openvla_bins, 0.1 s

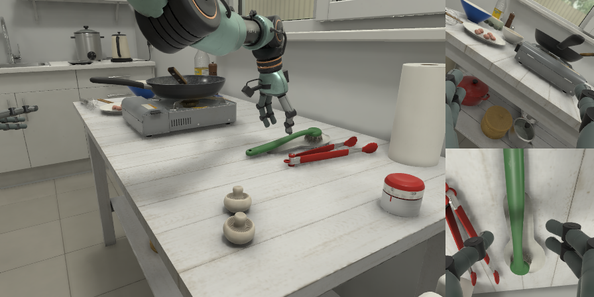R 147 -64 837, 22 86 46, -47 -32 82, 61, tips 0 -40 146, 12 38 147, -12 39 147. L -597 -98 965, 69 -18 70, 67 -22 -71, 126, tips 0 75 145, 12 -74 147, -12 -74 147. Camera 1093, -1 -94 -33

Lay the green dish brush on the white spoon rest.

126 113 121 128 128 128 124 128 128 128 128 128 128 128 128 128 128 128 128 128 128 128 255 128 128 128 128 128 128 128 128 128
